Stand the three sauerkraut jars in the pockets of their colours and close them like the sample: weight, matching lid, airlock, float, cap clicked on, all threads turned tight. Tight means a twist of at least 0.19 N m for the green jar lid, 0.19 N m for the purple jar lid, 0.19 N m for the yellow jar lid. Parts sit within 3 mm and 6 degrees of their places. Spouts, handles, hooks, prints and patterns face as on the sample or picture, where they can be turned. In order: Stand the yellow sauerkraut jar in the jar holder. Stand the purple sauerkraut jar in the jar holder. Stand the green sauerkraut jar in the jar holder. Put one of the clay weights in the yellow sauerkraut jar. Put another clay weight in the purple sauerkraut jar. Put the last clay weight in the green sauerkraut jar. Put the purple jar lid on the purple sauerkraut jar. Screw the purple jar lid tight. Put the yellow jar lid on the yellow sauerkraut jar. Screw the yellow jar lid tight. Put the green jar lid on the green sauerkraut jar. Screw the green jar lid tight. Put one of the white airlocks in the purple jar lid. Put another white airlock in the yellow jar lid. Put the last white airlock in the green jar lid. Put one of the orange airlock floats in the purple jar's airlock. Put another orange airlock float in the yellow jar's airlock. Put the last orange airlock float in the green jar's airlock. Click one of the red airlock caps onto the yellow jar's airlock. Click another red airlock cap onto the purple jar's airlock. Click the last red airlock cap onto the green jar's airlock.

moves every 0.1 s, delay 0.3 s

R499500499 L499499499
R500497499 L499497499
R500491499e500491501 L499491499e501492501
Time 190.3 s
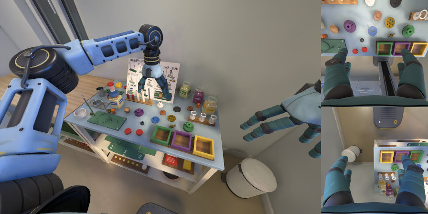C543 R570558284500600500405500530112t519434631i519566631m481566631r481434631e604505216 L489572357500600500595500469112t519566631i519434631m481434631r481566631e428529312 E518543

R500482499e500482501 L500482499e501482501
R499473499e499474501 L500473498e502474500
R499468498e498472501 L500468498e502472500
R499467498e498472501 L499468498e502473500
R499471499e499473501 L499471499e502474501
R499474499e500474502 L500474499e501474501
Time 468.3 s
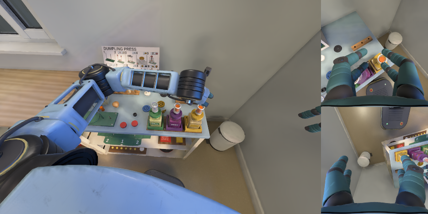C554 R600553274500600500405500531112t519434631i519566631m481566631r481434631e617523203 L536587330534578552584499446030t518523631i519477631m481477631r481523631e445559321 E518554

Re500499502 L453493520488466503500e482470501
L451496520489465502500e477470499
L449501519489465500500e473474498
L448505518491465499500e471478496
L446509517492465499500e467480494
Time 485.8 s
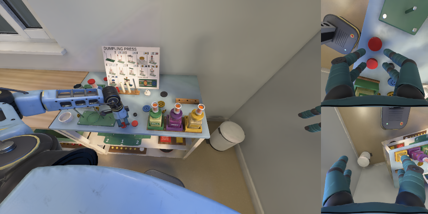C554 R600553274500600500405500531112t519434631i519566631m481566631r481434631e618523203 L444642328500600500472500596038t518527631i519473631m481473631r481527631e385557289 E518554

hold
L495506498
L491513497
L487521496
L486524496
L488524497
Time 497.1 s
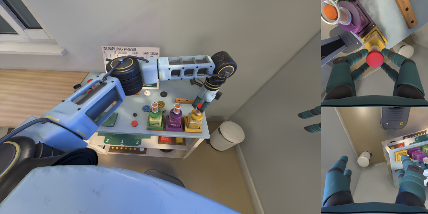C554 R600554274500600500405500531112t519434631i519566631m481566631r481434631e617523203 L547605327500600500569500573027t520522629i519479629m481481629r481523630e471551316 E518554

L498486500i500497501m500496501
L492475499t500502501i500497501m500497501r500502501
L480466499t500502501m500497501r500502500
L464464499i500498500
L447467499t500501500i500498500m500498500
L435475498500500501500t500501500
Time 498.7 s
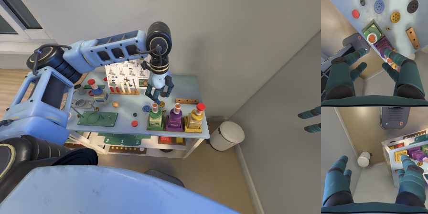C554 R600554274500600500405500531112t519434631i519566631m481566631r481434631e617523203 L491586326501600501569499573037t519527631i519474631m481473631r481527631e416546316 E518554

L449551498
L459558498
L467563498
L475567498t500501500m500499500
L482569498
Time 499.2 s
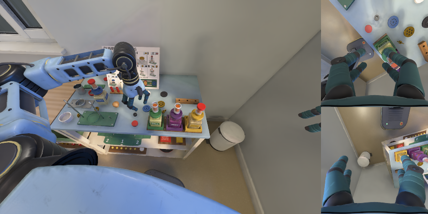C554 R600553274500600500405500531112t519434631i519566631m481566631r481434631e618523203 L470600326501600500569500573038t519527631i519473631m481473631r481527631e398550305 E518554

L487567498
L492562499e502513500
L495553499
L497542499
L499529499
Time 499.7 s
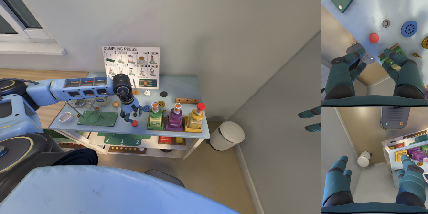C554 R600553274500600500405500531112t519434631i519566631m481566631r481434631e618523203 L460630326500600499569501573039t519528631i519473631m481473631r481527631e391558297 E518554

L499515499501500500500
hold
L500501499
hold
hold
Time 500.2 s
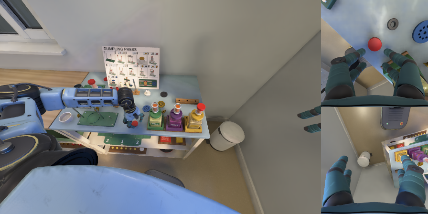C554 R600554274500600500405500531112t519434631i519566631m481566631r481434631e618523203 L460642326500600500569500573039t519528631i519473631m481473631r481527631e393562298 E518554

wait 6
L497506502
L494512505
L491520508
L490524509
L492524507
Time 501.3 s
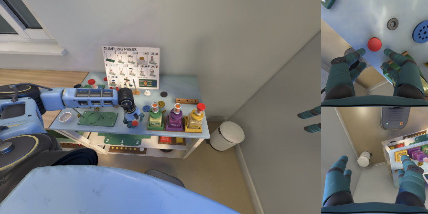C554 R600554274500600500405500531112t519434631i519566631m481566631r481434631e618523203 L460643326500600500569500573039t519528631i519473631m481473631r481527631e393562299 E518554

L495521504
L498513501
L499507500
hold
hold
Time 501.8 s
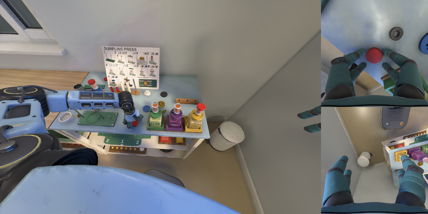C554 R600554274500600500405500531112t519434631i519566631m481566631r481434631e618523203 L457653329500600500569500573039t519528631i519473631m481473631r481527631e395565299 E518554

Lr500501500
hold
Lt500489500i500511500m500511500r500489500
L499499499
Lt500494500i500505500m500505500r500495500
Lt500494498i500511497m500511497r500489497
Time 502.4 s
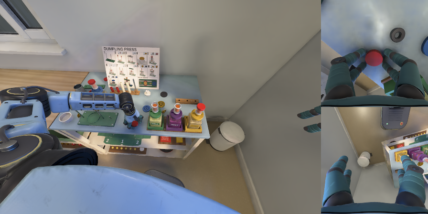C554 R600554274500600500405500531112t519434631i519566631m481566631r481434631e618523204 L456653329500600500569500573035t519526631i519475631m481474631r481525631e394565299 E518554

Lt500487494i500521491m500521491r500479491
Lt500483492i500528487m500527487r500473487
Li500525487m500525488
Lt499486494i500525488
L500498500
L500491500i500524488
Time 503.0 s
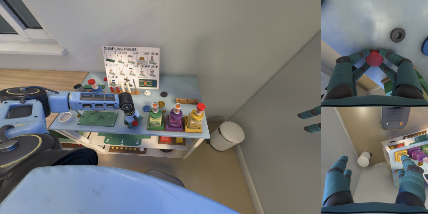C554 R600554274500600500405500531112t519434631i519566631m481566631r481434631e618523203 L456653329500600500569500573017t519516629i519483630m481483630r481517630e394565299 E518554

L500482500
L500468499
L500457499
L501446499
L502439499
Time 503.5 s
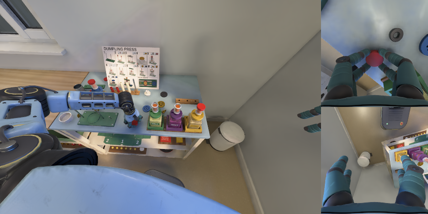C554 R600554274500600500405500531112t519434631i519566631m481566631r481434631e618523203 L456651329500600500569500573017t520516629i519484630m481483630r481517630e394564299 E518554

L504435500
L506433501
L510433502e501484505
L513434502e506483510
L518435503
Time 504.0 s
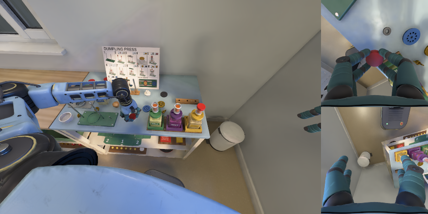C554 R600554274500600500405500531112t519434631i519566631m481566631r481434631e618523203 L457629329500600501569500573017t520516629i519484630m481484630r481517630e390558296 E518554

L524438504
L534445507
L544455509
L554473511
L560490513
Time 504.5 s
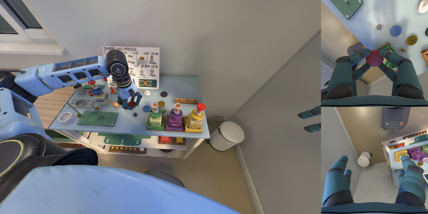C554 R600554274500600500405500531112t519434631i519566631m481566631r481434631e618523203 L464600331500600501569500573017t520516629i519484630m481484630r481517630e395550302 E518554

L563504513
L563511513
L559514512
L552514510e549501516
L541511508
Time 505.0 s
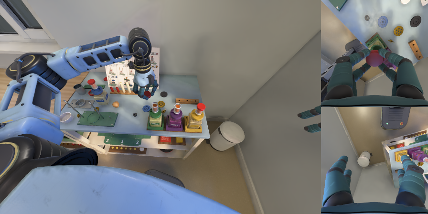C554 R600554274500600500405500531112t519434631i519566631m481566631r481434631e617523203 L484592336499600500569501573017t520516629i519484630m481484630r481517630e412549314 E518554

L530508506
L517505503
hold
hold
hold
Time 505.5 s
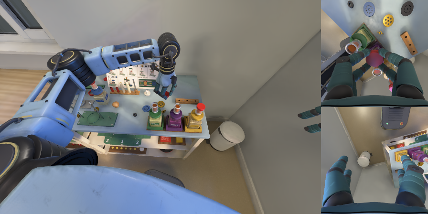C554 R600554274500600500405500531112t519434631i519566631m481566631r481434631e617523203 L504597340499600500569501573017t520516629i519484630m481484630r481517630e431549321 E518554

hold
Lt499487496i501524488m501523489r501475488
hold
hold
hold
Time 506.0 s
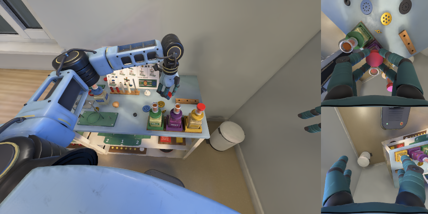C554 R600554274500600500405500531112t519434631i519566631m481566631r481434631e617523203 L507597341499600500569500573017t520516629i519484630m481484630r481517630e433550321 E518554

hold
L498499499
hold
Lt498487495i501525488m501523489r501475488
Li501525488m501523489r501475488
Li501525488m501523489r501475488
Li501524488m501523489r501475488
Li501524488m501523489r501475488
L501500497i501524488m501523489r501475488
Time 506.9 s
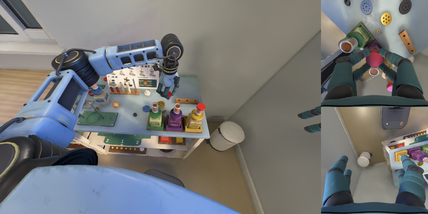C554 R600554274500600500405500531112t519434631i519566631m481566631r481434631e617523203 L507597341500600500569500573017t519516630i519484630m481484630r481517630e433550321 E518554

L505501492i501524488m501523489r501475488
L512502486i501524488m501523489r501475488
L517503480i501524488m501523489r501475488
L521503477i501524488m501523489r501475488
L522504476i501524488m501523489r501475488
L520506478i501524488m501523489r501475488
L516508482500500499500i501524488m501523489r501475488
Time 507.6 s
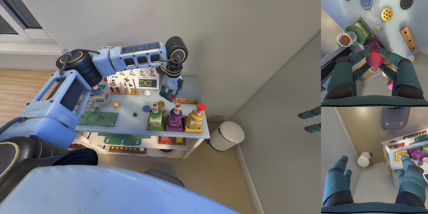C554 R600554274500600500405500531112t519434631i519566631m481566631r481434631e617523203 L512598335499600500569500573017t519516630i519484630m481484630r481517630e437550321 E518554

L511509487i502524488m502523489r501475488
L506509492i502524488m502523489r502475488
L502509496i502524488m502523489r502475488
L499509498i502524488m502523489r502475488
L499508499i502524488m502523489r502475488
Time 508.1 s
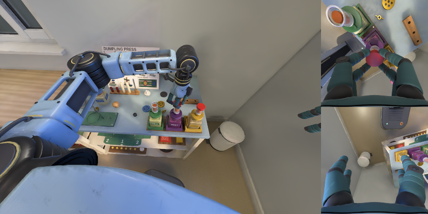C554 R600554274500600500405500531112t519434631i519566631m481566631r481434631e617523203 L518601329500600500569500573017t519516630i519484630m481484630r481517630e442551322 E518554

Li502524488m502523489r502475488
Li502524488m502523489r502475488
Li502524488m502523489r502475488
Li502524488m502523489r502475487
Li502524488m502523489r502475487
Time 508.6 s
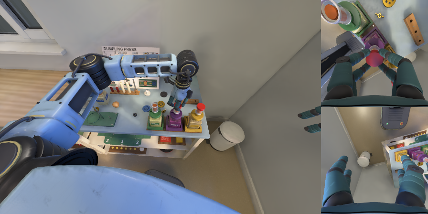C554 R600554274500600500405500531112t519434631i519566631m481566631r481434631e617523203 L519604328500600500569500573017t519516630i519484630m481484630r481517630e443553322 E518554

Lt499484493i502528485m502527486r502471484
L498503499t499481491i502531482m502530483r502468482
L498505499i502532482m502531483r502468481
L498507500i502532481m502530482r502468481
L498509500i502532482m502530483r502468481
L498510500i502532482m502530483r502468481
L498511500i502532481m502530483r502468481
L498513500t499481491i500532482r500468482
L498514500
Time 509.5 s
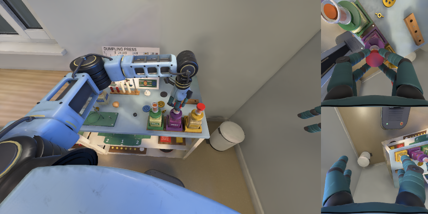C554 R600554274500600500405500531112t519434631i519566631m481566631r481434631e617523204 L519605329500600501569499573016t520516629i519484630m481485629r481517630e443553322 E518554

hold
hold
hold
L498509500
L498505500t499485494i500524488m500523489r500475488
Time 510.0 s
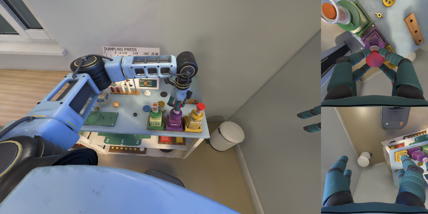C554 R600554274500600500405500531112t519434631i519566631m481566631r481434631e618523205 L519605329501600501569499573015t521516629i519484629m481485629r481517630e443554323 E518554

L498502500t499495498i500509497m500508497r500491497
L498500500t500501500i500499500m500499500r500501500
L498499500t500503500i500497500m500497500r500503500
Lt500504500i500496500m500496500r500504500
Lt499507501i500493501m500493501r500507501
L498499499t498508501i500492501m500491501r500507501
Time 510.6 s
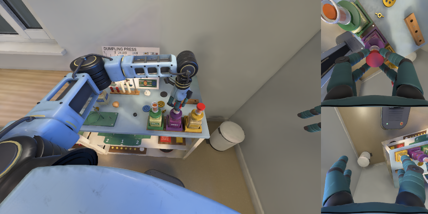C554 R600554274500600500405500531112t519434631i519566631m481566631r481434631e617523204 L519605329500600500569500572020t521518629i519482630m481482629r481519630e442553322 E518554

Lt498505501i500494501m500491502r500505501
Lt499502501i500497501m500496501r500502501
Lm500499501
hold
hold
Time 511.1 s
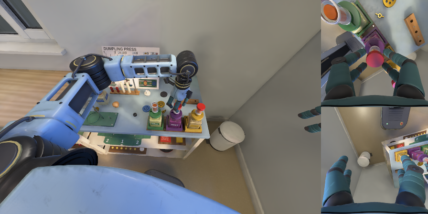C554 R600554274500600500405500531112t519434631i519566631m481566631r481434631e617523203 L519605328500600500569500573036t519526630i519474631m481473631r481526631e442553322 E518554

hold
L499491499
L498482500500501500500t500501500
L494468500500504500500
L488460502500507500500i500499500m500499500r500501500
L472460505500512500500
L456467509500516500500t500501500r500502500
L442483512500518500500i500499500m500499500
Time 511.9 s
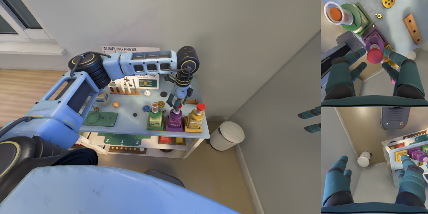C554 R600554274500600500405500531112t519434631i519566631m481566631r481434631e617523203 L518598328500600500570500571038t519527631i519473631m481473631r481527631e441549322 E518554

L436498514500519500500t500502500i500498500m500499500
L434511514500518501500t500501500m500499500
L434519514500517501500t500501500m500498500r500501500
L435523514499516501500m500499500
L436523513499515501500t500501500i500499500m500499500r500501500
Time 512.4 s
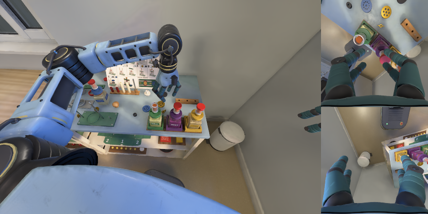C554 R600554274500600500405500531112t519434631i519566631m481566631r481434631e617523203 L499589333501600501585499553041t519529631i519472631m481472631r481528631e422548318 E518554

L441521512500514501500m500499500
L447519510500513501500
L458515508500510501500
L470511506500508501500
L482506503
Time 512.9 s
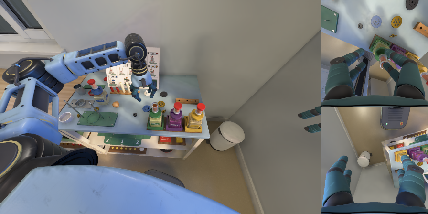C554 R600554274500600500405500531112t519434631i519566631m481566631r481434631e618523203 L476597338501600500594499535043t519529631i519471631m481471631r481529631e405551310 E518554

hold
hold
hold
hold
hold
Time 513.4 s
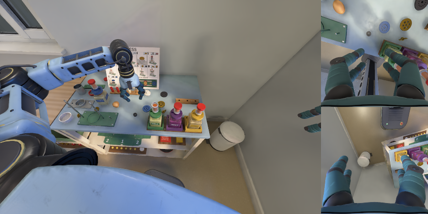C554 R600554274500600500405500531112t519434631i519566631m481566631r481434631e618523203 L463601341500600500597500524043t519530631i519470631m481470631r481529631e397552304 E518554

hold
L501500499
hold
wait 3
B499501499
B496506495
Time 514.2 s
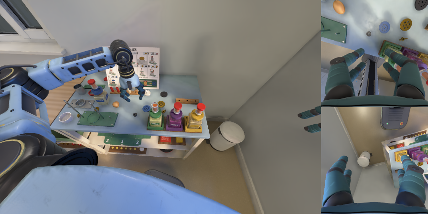C554 R600554274500600500405500531112t519434631i519566631m481566631r481434631e617523203 L464602341500600500597500524043t519530631i519470631m481470631r481529631e397552304 E518554

L499499499 B492513488
B488520481
B485526475
B481533470
B477539465
B474544460
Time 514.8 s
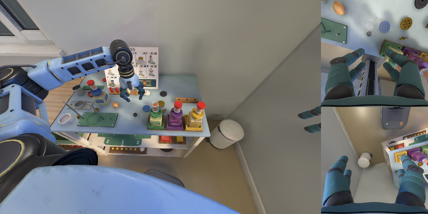C554 R600554274500600500405500531112t519434631i519566631m481566631r481434631e616523203 L463601341500600500597500524043t519530631i519470631m481470631r481529631e395552303 E518554

B472549455
B470554451
B468557447
B466560445
B465562443
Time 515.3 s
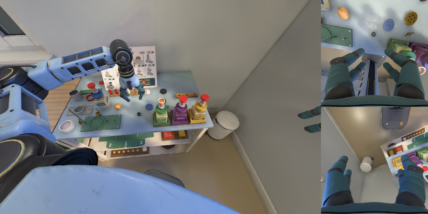C554 R600554274500600500405500531112t519434631i519566631m481566631r481434631e613523200 L463601341500600500597500524043t519530631i519470631m481470631r481529631e394552305 E518554

B465564442
B465565441
B464565441
B464564442
B465562443
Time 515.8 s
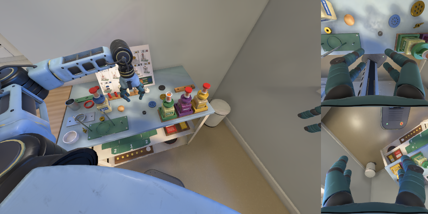C554 R600554274500600500405500531112t519434631i519566631m481566631r481434631e613523200 L464601341500600500597500524043t519530631i519470631m481470631r481529631e395552306 E518554

B467560445
B469557448
B471553452
B473548456
B475542461
